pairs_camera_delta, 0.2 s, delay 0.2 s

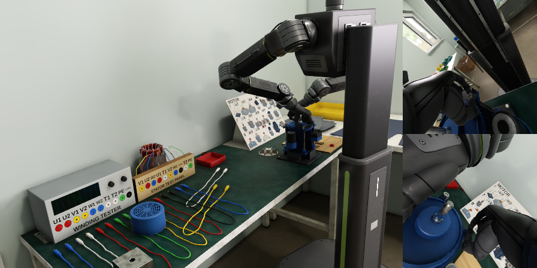R 471 -66 1644, -3 94 33, -93 -14 33, 3, tips 14 28 90, 15 49 93, 5 38 53, -9 35 47, -18 35 43. L 478 -26 1516, 17 95 25, -88 4 47, 3, tips 15 -28 90, 17 -49 92, 6 -38 52, -8 -35 47, -18 -35 43. Base. Camera 627, -8 -95 -29

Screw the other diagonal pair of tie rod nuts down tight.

R: position x=+1 y=+0 z=+0 rotation rx=-0.9 ry=-11.8 rz=-3.9 grip=+4 thumb thumb_x=+0 thumb_y=-3 thumb_z=+0 index index_x=+0 index_y=+3 index_z=+0 middle middle_x=+0 middle_y=+0 middle_z=+1 ring ring_x=+0 ring_y=-1 ring_z=+0 little little_x=+0 little_y=+0 little_z=+0 | L: position x=-1 y=+0 z=+1 rotation rx=-0.9 ry=-11.8 rz=-2.8 grip=+4 thumb thumb_x=+0 thumb_y=+3 thumb_z=+0 index index_x=+0 index_y=-3 index_z=+1 middle middle_x=+0 middle_y=+0 middle_z=+0 ring ring_x=+0 ring_y=+1 ring_z=+0 little little_x=+0 little_y=+0 little_z=+0 | base forward=+0 left=+0 turn_left=+0.0
